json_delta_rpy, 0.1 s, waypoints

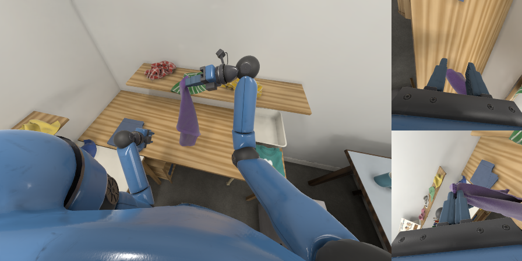R 551 158 1384, 3 91 -41, 61 -34 -72, 5. L 430 368 1069, 57 -1 -82, 82 0 57, 38. Base. Camera 100 18 1716, 56 14 -82, 24 -97 0

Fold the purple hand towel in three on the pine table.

{"right": {"position": {"x": -0.1, "y": -0.4, "z": 0.1}, "rotation": {"roll": 0.1, "pitch": -0.1, "yaw": 0.0}, "grip": 0.06}, "left": {"position": {"x": -0.2, "y": 0.0, "z": -0.4}}, "base": {"forward": 0.1, "left": 0.0, "turn_left": 0.0}}
